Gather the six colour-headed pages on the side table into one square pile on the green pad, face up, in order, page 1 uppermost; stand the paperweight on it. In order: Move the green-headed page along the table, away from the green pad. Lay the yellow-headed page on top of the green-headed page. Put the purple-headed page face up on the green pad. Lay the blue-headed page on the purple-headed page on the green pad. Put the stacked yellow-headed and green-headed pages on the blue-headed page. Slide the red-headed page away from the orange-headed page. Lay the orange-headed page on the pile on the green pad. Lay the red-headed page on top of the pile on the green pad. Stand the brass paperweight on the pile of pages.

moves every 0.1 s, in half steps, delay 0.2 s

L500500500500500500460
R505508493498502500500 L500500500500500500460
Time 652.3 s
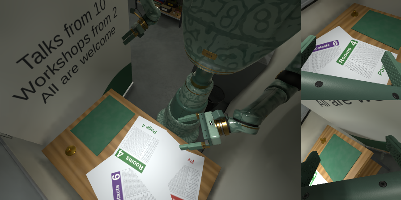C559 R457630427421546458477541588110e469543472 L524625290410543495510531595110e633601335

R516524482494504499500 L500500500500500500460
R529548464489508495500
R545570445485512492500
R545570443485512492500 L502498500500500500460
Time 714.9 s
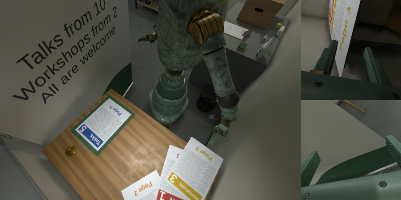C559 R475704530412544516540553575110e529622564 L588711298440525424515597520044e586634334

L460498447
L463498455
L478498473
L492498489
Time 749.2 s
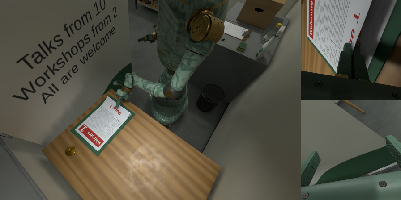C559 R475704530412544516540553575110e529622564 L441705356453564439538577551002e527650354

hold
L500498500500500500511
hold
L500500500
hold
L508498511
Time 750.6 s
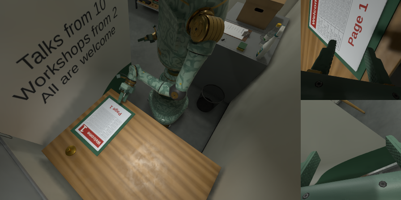C559 R475704530412544516540553575110e529622564 L452692358458569441531572562048e537653353

L536502394521460519500
L536502394523460519500
L536504394523460519500
L536504396521460519500e540484468
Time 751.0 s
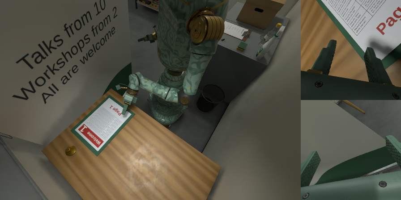C559 R475704530412544516540553575110e529622564 L459692337465574442502562578048e546650344

L536504396521460519500
L536504398523460519500
L536502396523460519500
L534502396523460519500
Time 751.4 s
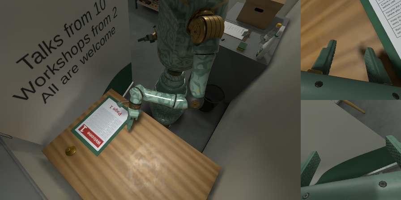C559 R475704530412544516540553575110e529622564 L466693315471578445470547583048e554646336

L534504398521460519500e521478477
L534502398521460519500e517482479
L536502398521460519500e511480478
L534504398523460519500e505480477
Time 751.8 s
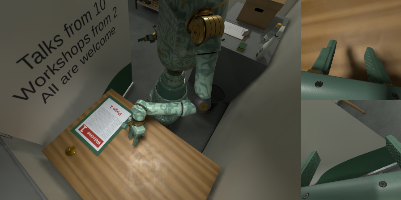C559 R475704530412544516540553575110e529622564 L473694294475583451442527576048e559641331

L534502398523460519500e497480480
L532502409521464517500
L526500424516470514500
L517500449509480509500
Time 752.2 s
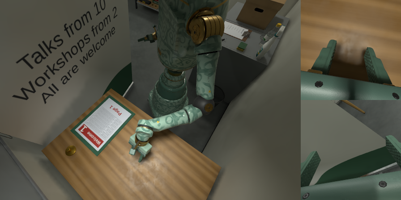C559 R475704530412544516540553575110e529622564 L480695273476587458420506559048e559637326

L507500477
L501500496500498502500
L500500500500500500500
hold
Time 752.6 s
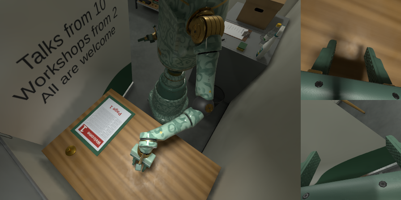C559 R475704530412544516540553575110e529622564 L482695266476588460415500552048e557635325

hold
B502501497
B507504487
L500500500 B514508472
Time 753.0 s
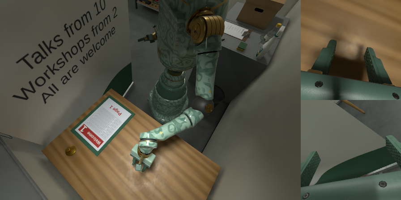C559 R475704530412544516540553574110e529622564 L482695266476588460415500552048e557635325

B521512457
B527516446
B532518438
B535519432
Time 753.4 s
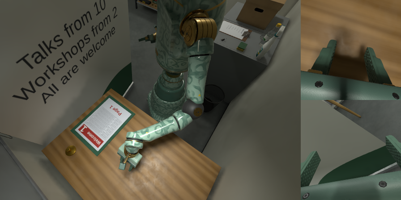C559 R478704530413544524547553571110e533622561 L461695267472588462420500560048e545635320

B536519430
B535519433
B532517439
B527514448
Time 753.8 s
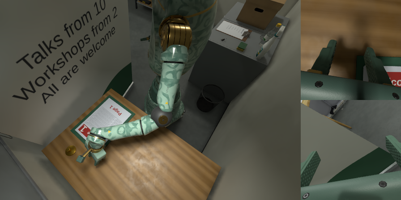C559 R484704531420544540559553560110e544622550 L416695276466588468433500574048e510635312

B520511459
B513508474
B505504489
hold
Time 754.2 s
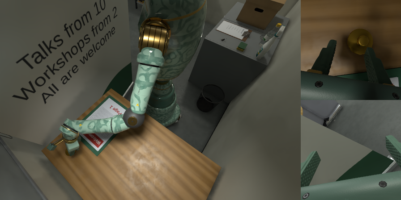C559 R488704530426544551567553551110e552622540 L386695288462588473444501583048e480635310

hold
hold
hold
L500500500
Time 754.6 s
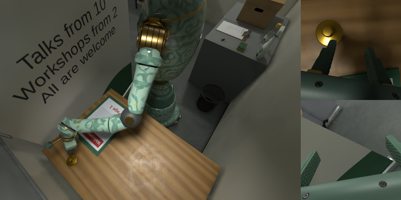C559 R489704530427544551568553551110e553622539 L384695288461588474445500583048e477635310

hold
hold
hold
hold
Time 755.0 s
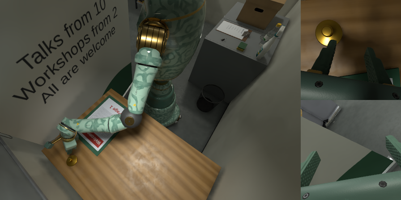C559 R489704530427544551568553551110e553622539 L384695288461588474445500583048e477635310

L508508471502494498500
L512518442504490497500
L508534430504488497500
L502546439502490498500
L494550460
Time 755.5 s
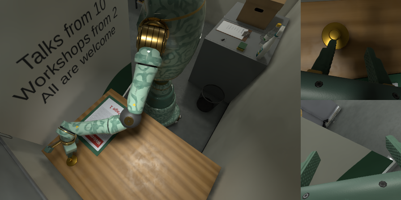C559 R489704530427544551568553551110e552622539 L386697281464589474441500581048e475634309

L491542481500498498500
L493526495
hold
hold
